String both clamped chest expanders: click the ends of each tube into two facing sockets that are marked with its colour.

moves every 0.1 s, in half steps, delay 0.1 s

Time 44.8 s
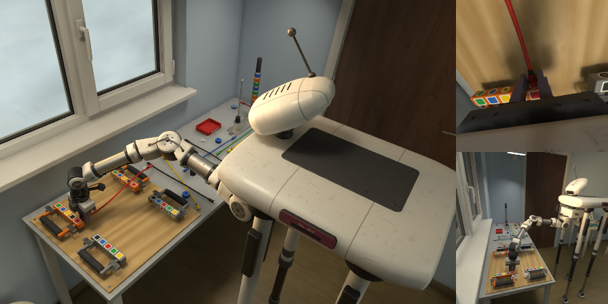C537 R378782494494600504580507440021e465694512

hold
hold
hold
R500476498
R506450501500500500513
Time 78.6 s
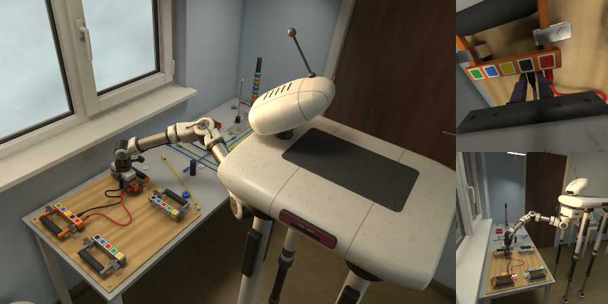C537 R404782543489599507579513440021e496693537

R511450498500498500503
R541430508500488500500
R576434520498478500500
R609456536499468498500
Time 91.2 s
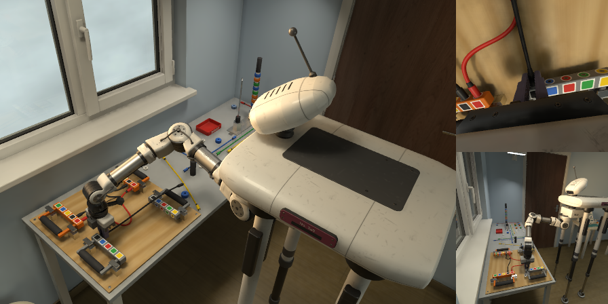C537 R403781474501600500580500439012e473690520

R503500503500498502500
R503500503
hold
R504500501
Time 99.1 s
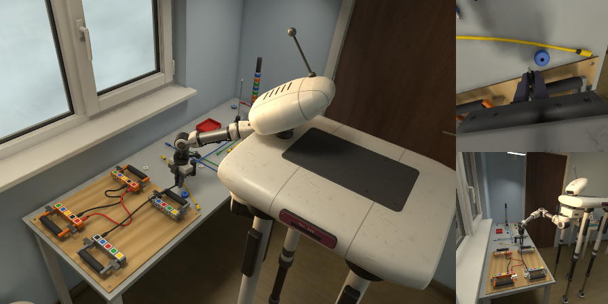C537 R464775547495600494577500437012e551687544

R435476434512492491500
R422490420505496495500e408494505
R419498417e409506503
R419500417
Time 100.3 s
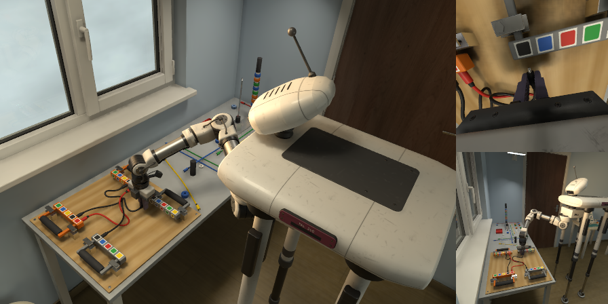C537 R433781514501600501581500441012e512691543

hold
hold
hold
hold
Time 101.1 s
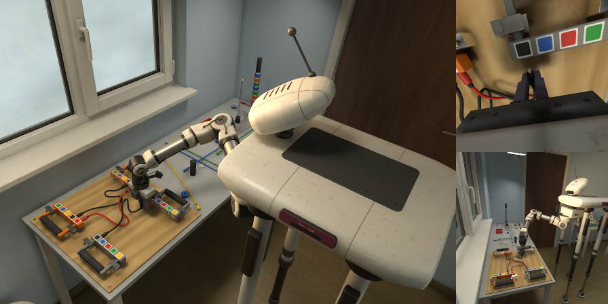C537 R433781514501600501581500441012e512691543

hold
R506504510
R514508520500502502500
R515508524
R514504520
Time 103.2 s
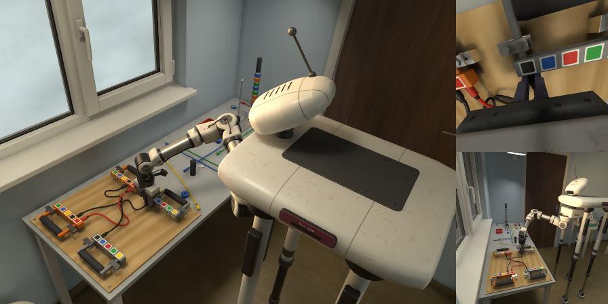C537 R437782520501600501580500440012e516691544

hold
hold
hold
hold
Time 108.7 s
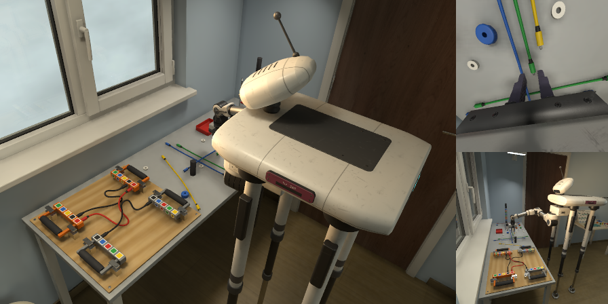C537 R509779631500600500580500440024e570696570

hold
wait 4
R500514500
R501530502
R501546502
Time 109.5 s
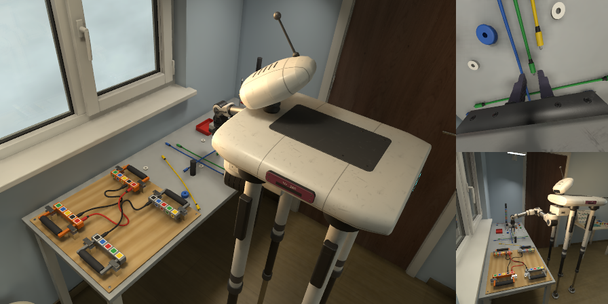C537 R509779631500600500580500440024e570696570

R502554500
R500550500
R500538500
R500520500
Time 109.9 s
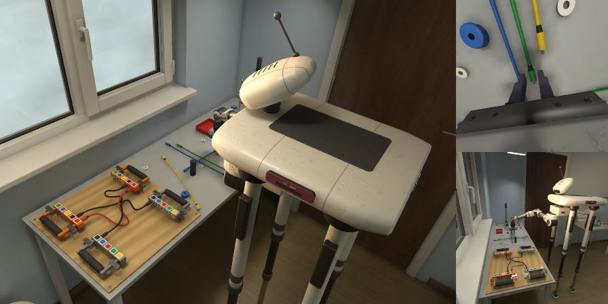C537 R509790631500600500580500440024e569702571

R500508500
hold
hold
R500504500500500498476
hold
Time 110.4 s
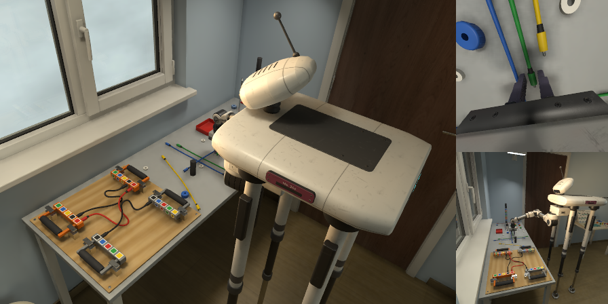C537 R509791631500600500580501440024e569702571

hold
R500504500498500500500
R502504499
hold
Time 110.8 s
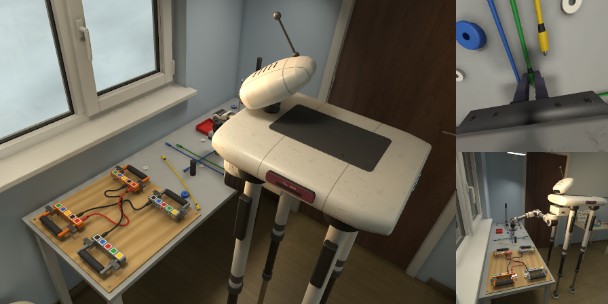C537 R509791631500600500580500440012e569703571

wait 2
R499478494
R494450488e510478494
R487406485
R484380480
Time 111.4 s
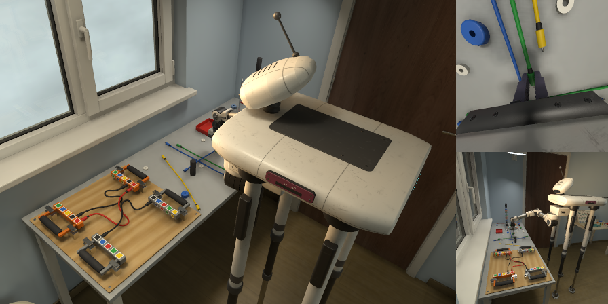C537 R508785630500600500580500440012e570700570

R482360479
R481360477
R479360477
R481360477
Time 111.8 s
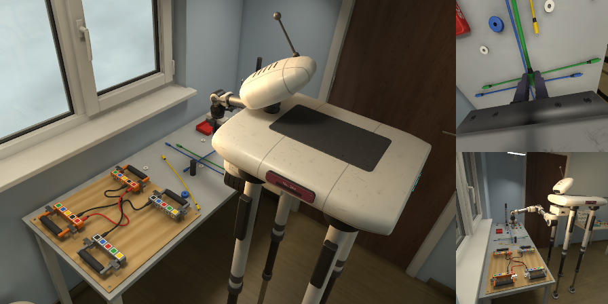C537 R505758626500600500580500440012e571686567

R479358475e497454485
R481358475e496466489
R481360477
R479362477500500502500e483464494
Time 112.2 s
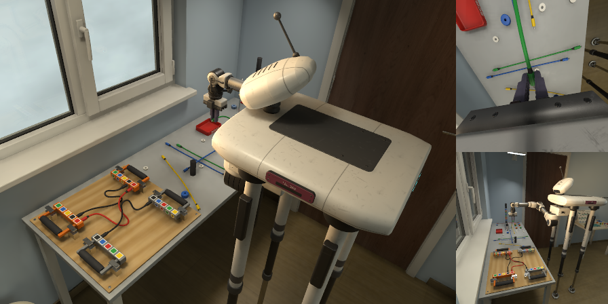C537 R501729621500600500580500440012e571675564

R470366470e476486507
R457376463498500501500e467488509
R427406450497500503500e452478511
R400440436497500505500e445486516
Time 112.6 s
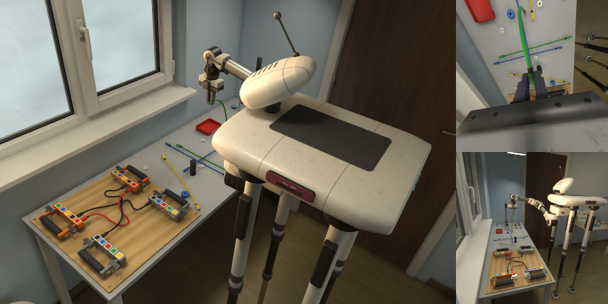C537 R492701613499600500580501440012e563668564

R381474427496500507500e442498521
R375492428498500510500e436510526
R373500427498500510500e431506523
R371500427498500510500e424502519
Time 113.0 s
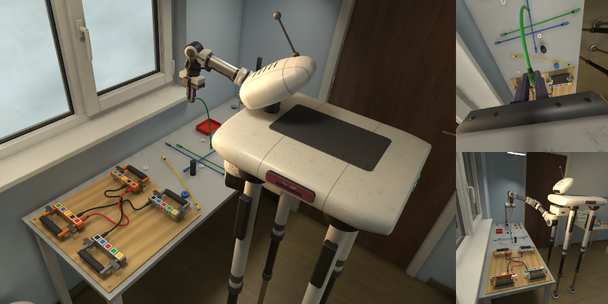C537 R470697600494600498580504440012e554668568

R374500425496500507500
R374500425496500509500
R373500427498500510500
R373498427498500510500
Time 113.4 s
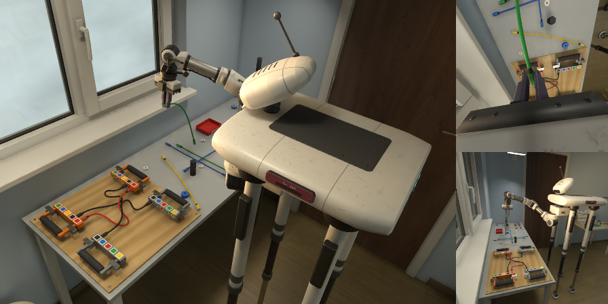C537 R442697583487599495580507440012e533667571

R374498425498500510500
R376498426498498510500
R376500426498498510500e393520492
R376500426498498510500e390530489
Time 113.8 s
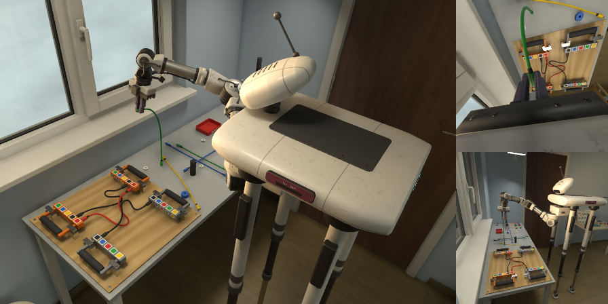C537 R416697568482598493580511440012e513667569

R381506421493500511500e397528482
R389508414493500511500
R401514407489498512500
R410518403487498513500
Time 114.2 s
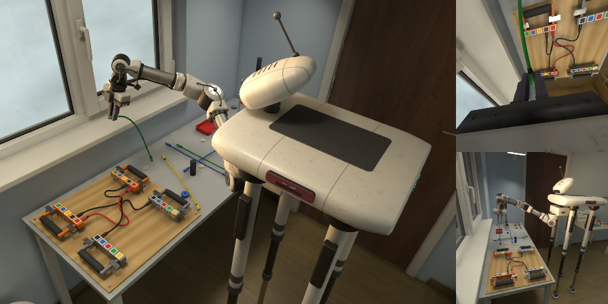C537 R396698554476596489579513440012e497671566

R418530403484498515500
R421540406486496515500
R426556413488496516500
R428568422490498516500
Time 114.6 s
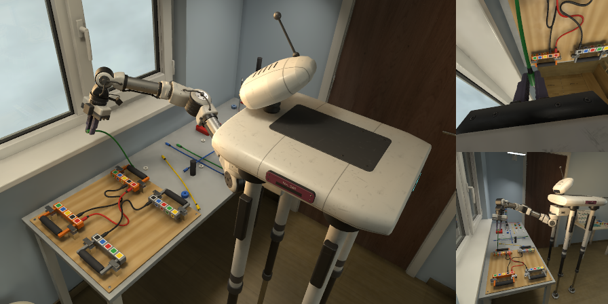C537 R377706532466591478579515441012e482678561

R433584433492498517500
R439594443497498514500
R446604457502498511500
R454612467506500510500
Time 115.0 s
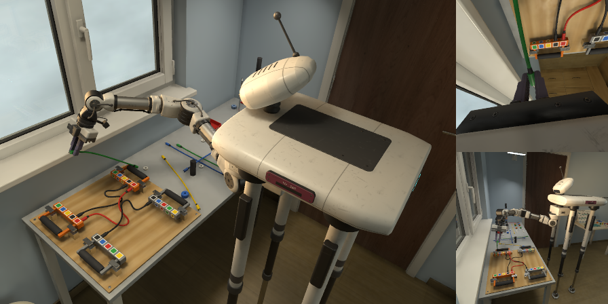C537 R365724520458587475578520441012e475688558

R460618478511502507500e470550487
R467620484516504502500e471548483
R471622491526506496500e458532468
R476622496533510489500
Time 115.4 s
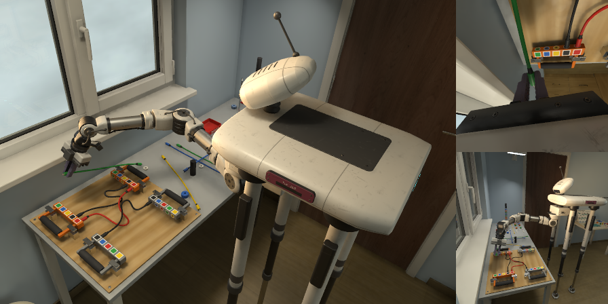C537 R358748516457589485577528442012e468697555

R483612502541514483500
R490598506542516477500
R494574507538514480500
R496554507528512486500
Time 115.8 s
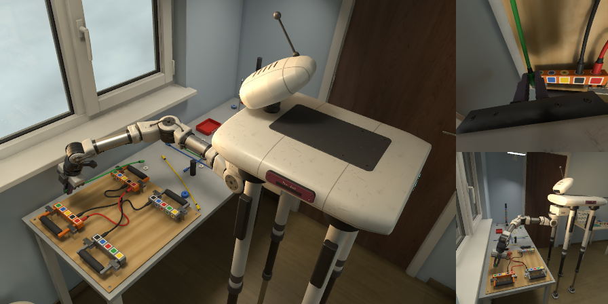C537 R355769516469594513576533443012e456699541

R499528504516506491500
R501510502
hold
hold
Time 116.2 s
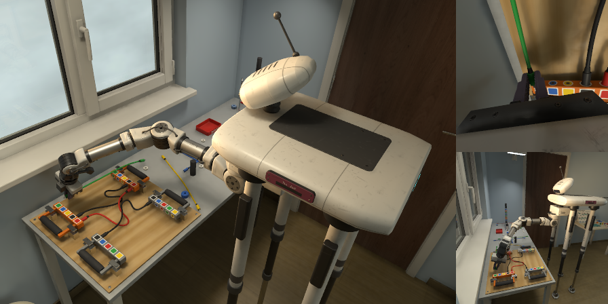C537 R355773517473594521575534444012e453700536

hold
hold
hold
hold
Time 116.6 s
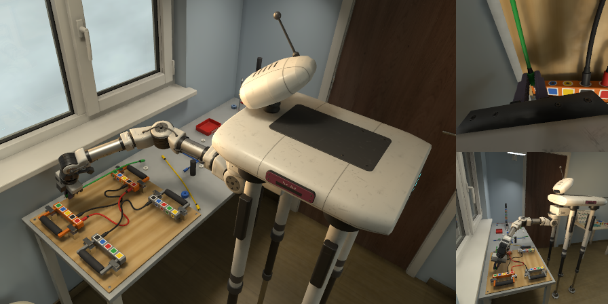C537 R355773517473594520575534444012e453700537

hold
hold
R500522500
R498542500
R494550492
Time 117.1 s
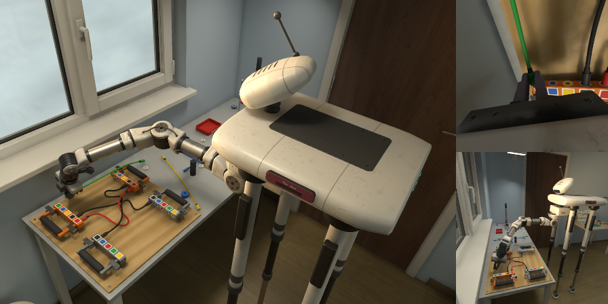C537 R355774517473594520575534444012e453700537

R487534485
R487518478
R486506480500500502500
R487500476
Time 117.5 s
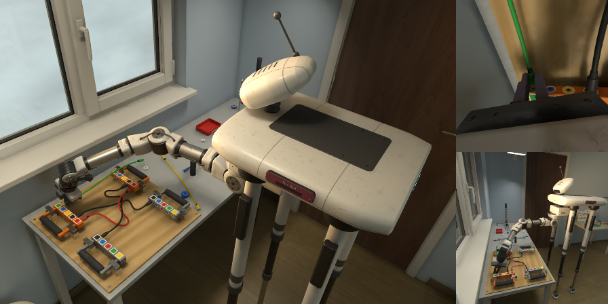C537 R353781514473594521575534444012e450705532

R485500468497500503500
R481500459495498505500
R478500454
R480500454
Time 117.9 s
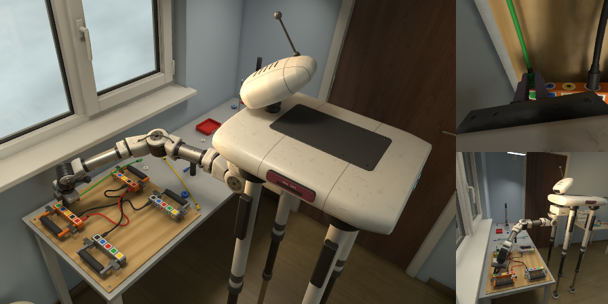C537 R351781513473594521574534442012e449706530

R486500464
R489500475
R495500486495496503500
R500500498
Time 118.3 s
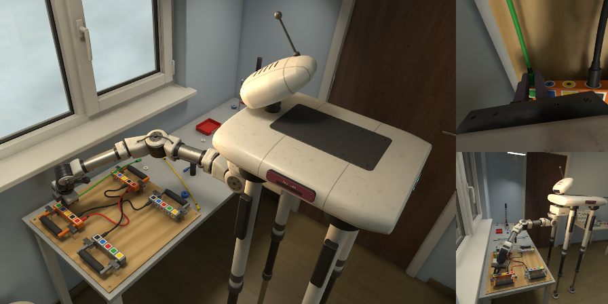C537 R351781512473594522574535443012e449706530

R505500505498498500500
R505500503
hold
R504500501
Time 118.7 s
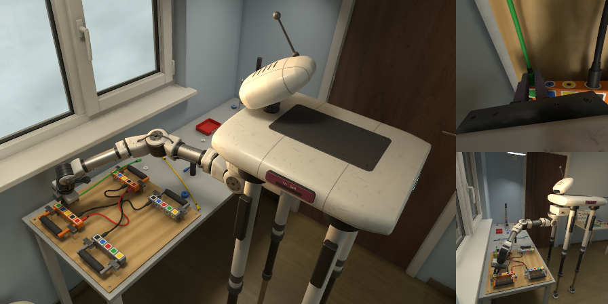C537 R351782512472594521575534443012e450706531

hold
hold
R500500500500500500500 B500500500
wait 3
R501500502500500500510
R501500502500500500509
hold
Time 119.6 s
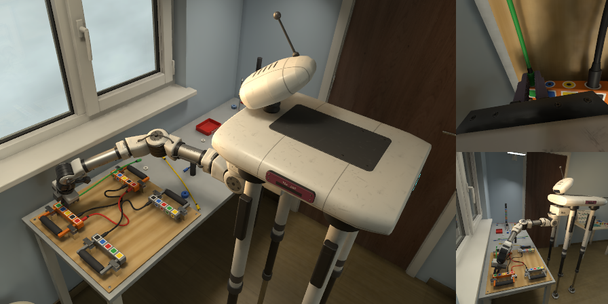C537 R351782512472594520575534443012e450706531

hold
hold
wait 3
R509478498
R521454497500500500513
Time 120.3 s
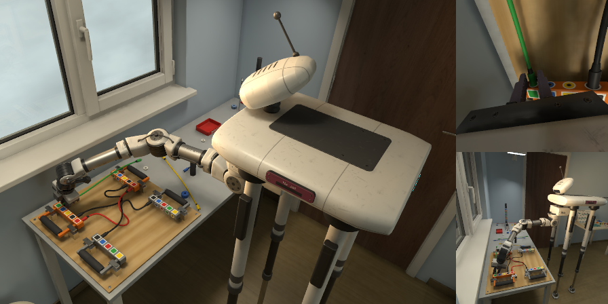C537 R351781513472594520575534443021e450705532

R542424506500502500500
R561414520498502501500
R582422546495504503500
R593442567493506503500
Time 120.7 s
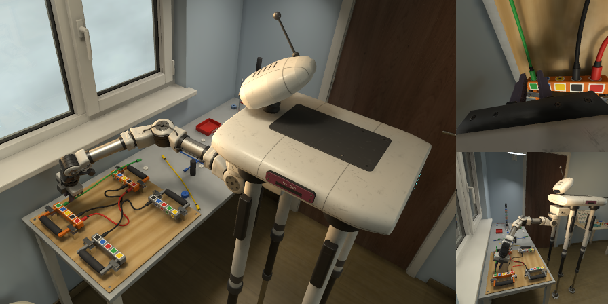C537 R359769514472594520574535443027e455696539

R603464579493506503500
R606478582493506503500
R610490583493506504500
R610500585493506504500
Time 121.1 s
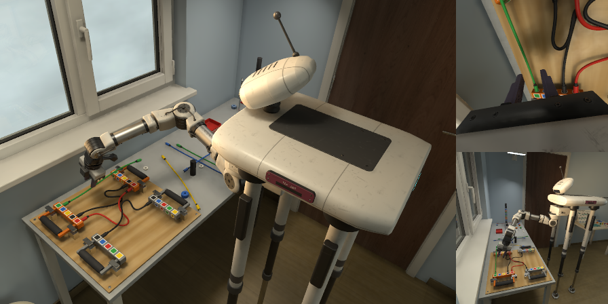C537 R381759530470594517571534438034e481687563

R608512585493506504500
R608522585493506504500
R606534582493506504500
R605542580493506504500
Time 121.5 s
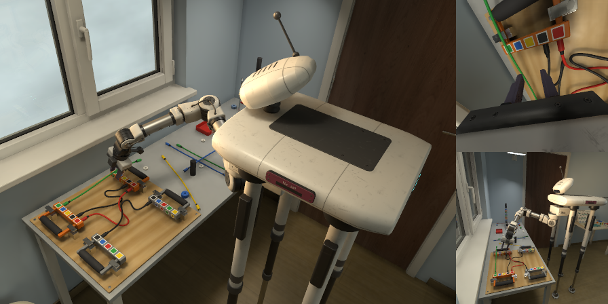C537 R403762547466593514567534434034e506687574

R599548577493506503500
R594548571495504503500e611516516
R577538559497504503500
R556526542497504503500
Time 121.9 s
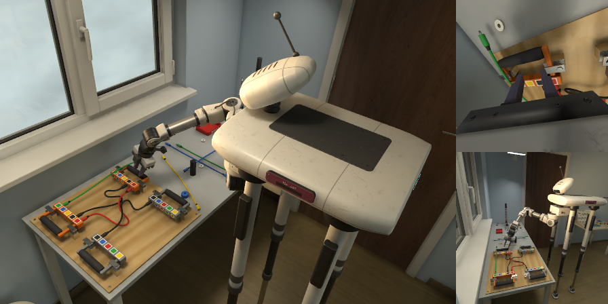C537 R420770560464593512563533430034e524691578

R528512521498502501500
hold
hold
hold
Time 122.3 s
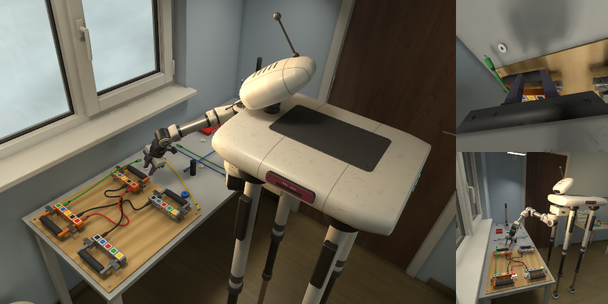C537 R428773565463592511562533429034e533692578

hold
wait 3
R489502522500498500500
R475502547
R458504576500496500500
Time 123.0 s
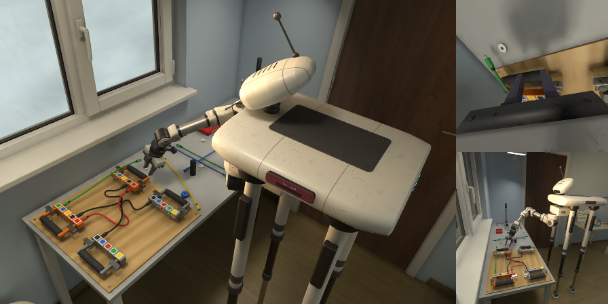C537 R427773567463592511562533429034e533692578

R447504594500494500500
R444510598500494500500
R447520588500496500500
R458532556
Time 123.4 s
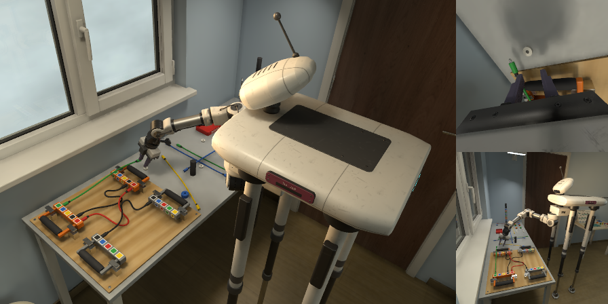C537 R416775586463592509565533431034e524699579

R471540526
R486530507
hold
hold
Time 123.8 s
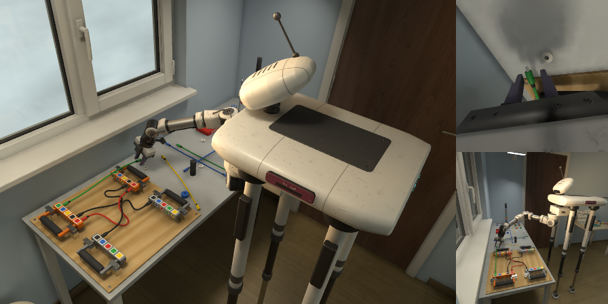C537 R411781592463592509565533432034e519703579

hold
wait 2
R500500500500498500500
hold
hold
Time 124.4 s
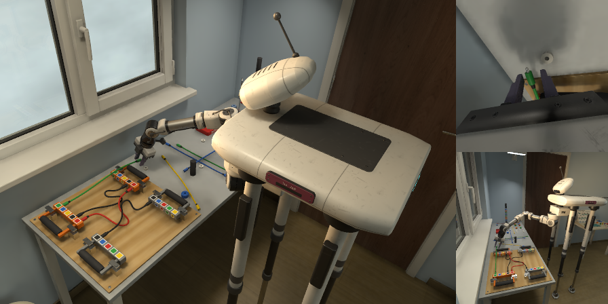C537 R411781592463592509566533432034e519703579

R498500500498496501500
R496502499495492505500
R494504501495488505500
R493504503495488505500
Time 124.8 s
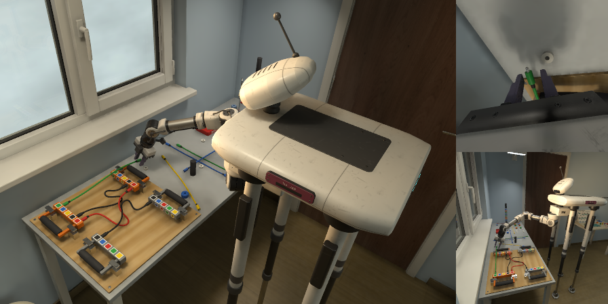C537 R410781591461592507567533434034e520705579

R494502501493486504500
R496502501493488504500
hold
R500502500498498501500
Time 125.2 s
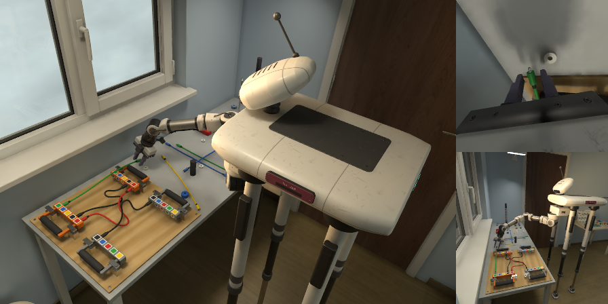C537 R409782592458591498572532439034e521709579

hold
R500500500
hold
hold
hold
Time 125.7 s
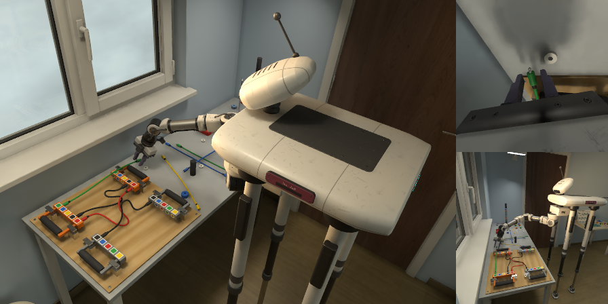C537 R409782592457590498572532439034e521709579

R499500498
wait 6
R500500500500500500466
hold
hold
hold
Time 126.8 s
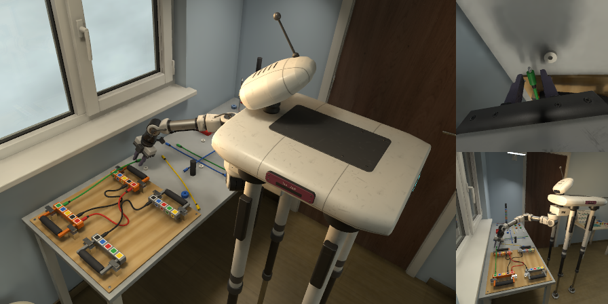C537 R409782592458590498572532439034e521709579

hold
hold
hold
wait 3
R497488497507500496500
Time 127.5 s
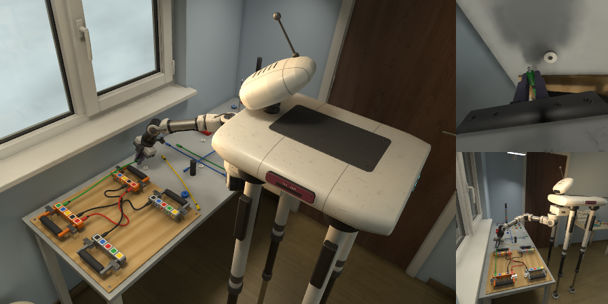C537 R409782592457590498572532439012e521709579

R494474492512502491500
R488456483522502485500
R482448473525504481500
R464452453524504485500
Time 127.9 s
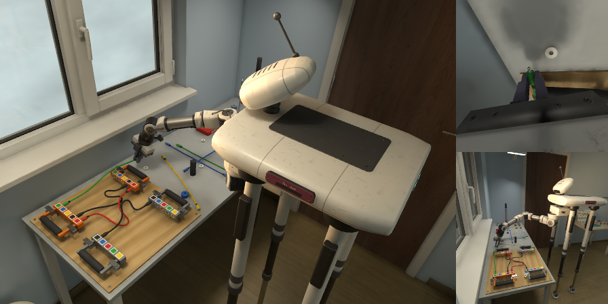C537 R408778590463593505573533440012e517703579

R448464430517502490500
R438482414510500494500
R432494406
R432500404
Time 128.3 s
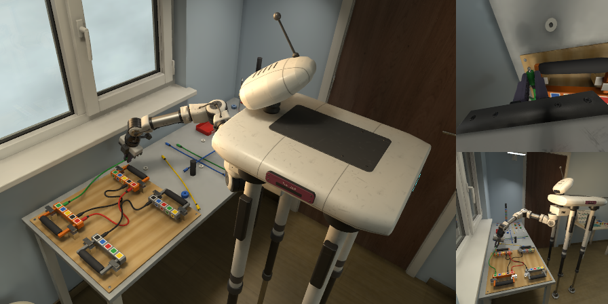C537 R397770575471594518575534444012e499693573

R432504406
R438518414
R447536426
R468550453
